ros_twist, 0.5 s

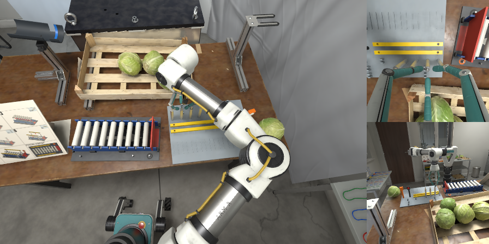R 637 -266 150, 0 0 -100, 37 93 0, 28, tips 0 -20 200, 17 10 200, -18 10 199. Base. Camera 227 -263 868, 41 -2 -91, 3 -100 3

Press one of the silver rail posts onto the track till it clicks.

twist: {linear: {x: 0.002, y: 0.001, z: -0.065}, angular: {x: 0.00, y: 0.00, z: 0.00}}
gripper: {position: 0.028}
thumb: {thumb_x: 0.000, thumb_y: 0.000, thumb_z: 0.000}
index: {index_x: 0.000, index_y: 0.000, index_z: 0.000}
middle: {middle_x: 0.000, middle_y: 0.000, middle_z: 0.000}
cmd_vel: {linear: {x: 0.000, y: 0.000}, angular: {z: 0.000}}
